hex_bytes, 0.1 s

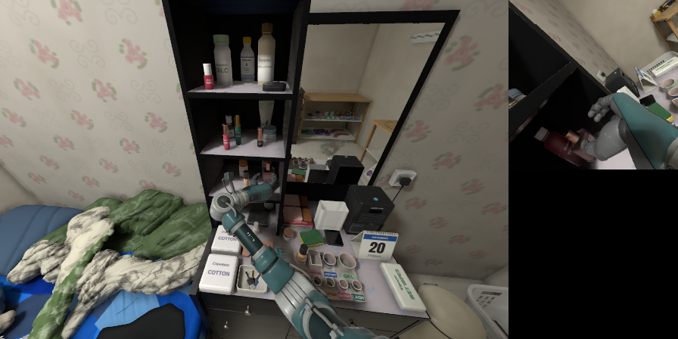R 46 402 542, 24 9 97, 97 0 -24, 42, tips 15 18 125, 24 75 126, 6 75 126, -10 40 66, -21 39 59. Base. Head -15 34. Camera 978, 0 56 83, 100 0 0

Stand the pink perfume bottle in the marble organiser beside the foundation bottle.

8157EE886800800800901800800800800800800800800800800800800800800800800800800800800
